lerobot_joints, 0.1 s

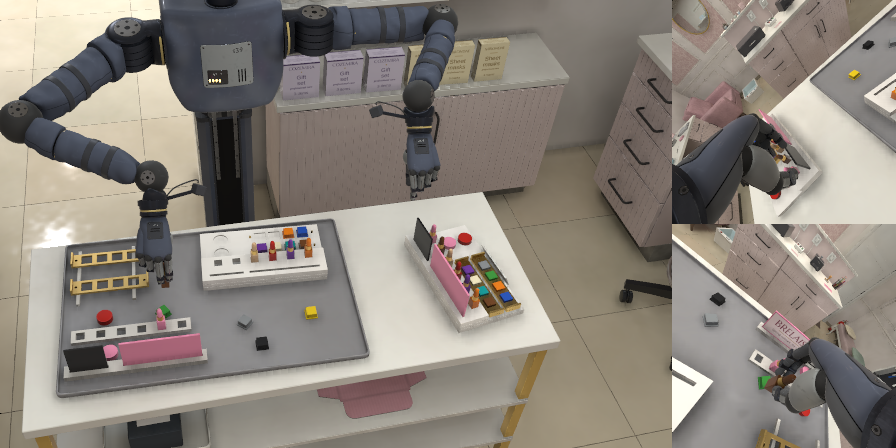R joints 82 52 -99 114 -142 68 -102, 550 -209 113, 5 -5 -100, 100 -4 5, 13, tips 15 32 124, 23 60 125, 6 60 125, -10 41 57, -21 40 52. L joints 89 92 -92 122 70 -54 31, 460 390 198, 1 0 -100, -100 10 -1, 21, tips 15 -22 124, 15 -72 125, 6 -43 74, -10 -40 66, -21 -39 60. Torso joints 757. Base. Camera 1764 -155 1468, -68 19 -71, 22 97 5
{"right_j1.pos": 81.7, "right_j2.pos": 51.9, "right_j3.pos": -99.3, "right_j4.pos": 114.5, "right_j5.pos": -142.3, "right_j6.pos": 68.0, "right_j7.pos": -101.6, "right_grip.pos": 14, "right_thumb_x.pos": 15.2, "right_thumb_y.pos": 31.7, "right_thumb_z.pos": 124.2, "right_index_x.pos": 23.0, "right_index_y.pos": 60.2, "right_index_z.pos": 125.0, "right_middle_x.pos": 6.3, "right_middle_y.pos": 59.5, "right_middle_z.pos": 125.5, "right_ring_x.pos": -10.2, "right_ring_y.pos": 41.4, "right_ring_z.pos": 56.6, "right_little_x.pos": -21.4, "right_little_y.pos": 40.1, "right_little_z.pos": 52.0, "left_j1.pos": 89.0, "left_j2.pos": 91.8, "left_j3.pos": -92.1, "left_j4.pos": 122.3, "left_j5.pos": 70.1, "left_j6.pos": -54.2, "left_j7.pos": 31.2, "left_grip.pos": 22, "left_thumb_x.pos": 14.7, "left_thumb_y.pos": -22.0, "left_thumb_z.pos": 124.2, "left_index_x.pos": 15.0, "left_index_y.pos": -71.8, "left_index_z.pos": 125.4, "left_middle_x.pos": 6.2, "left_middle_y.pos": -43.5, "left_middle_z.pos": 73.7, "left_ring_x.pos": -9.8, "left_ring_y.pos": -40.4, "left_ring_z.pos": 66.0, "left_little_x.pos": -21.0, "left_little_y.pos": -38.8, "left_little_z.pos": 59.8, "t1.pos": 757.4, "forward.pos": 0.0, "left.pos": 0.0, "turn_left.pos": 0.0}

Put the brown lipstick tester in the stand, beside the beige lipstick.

{"right_j1.pos": 80.6, "right_j2.pos": 45.2, "right_j3.pos": -98.9, "right_j4.pos": 118.0, "right_j5.pos": -145.2, "right_j6.pos": 77.0, "right_j7.pos": -94.7, "right_grip.pos": 0, "right_thumb_x.pos": 16.1, "right_thumb_y.pos": 45.7, "right_thumb_z.pos": 119.7, "right_index_x.pos": 22.9, "right_index_y.pos": 53.7, "right_index_z.pos": 123.0, "right_middle_x.pos": 5.9, "right_middle_y.pos": 51.2, "right_middle_z.pos": 121.5, "right_ring_x.pos": -10.1, "right_ring_y.pos": 43.3, "right_ring_z.pos": 55.7, "right_little_x.pos": -21.3, "right_little_y.pos": 41.0, "right_little_z.pos": 51.1, "left_j1.pos": 89.0, "left_j2.pos": 91.8, "left_j3.pos": -92.1, "left_j4.pos": 122.3, "left_j5.pos": 70.1, "left_j6.pos": -54.1, "left_j7.pos": 31.2, "left_grip.pos": 22, "left_thumb_x.pos": 14.9, "left_thumb_y.pos": -22.3, "left_thumb_z.pos": 124.2, "left_index_x.pos": 14.9, "left_index_y.pos": -70.7, "left_index_z.pos": 125.4, "left_middle_x.pos": 6.1, "left_middle_y.pos": -43.7, "left_middle_z.pos": 74.0, "left_ring_x.pos": -9.9, "left_ring_y.pos": -40.1, "left_ring_z.pos": 65.3, "left_little_x.pos": -20.7, "left_little_y.pos": -38.8, "left_little_z.pos": 59.8, "t1.pos": 757.6, "forward.pos": 0.0, "left.pos": 0.0, "turn_left.pos": 0.0}
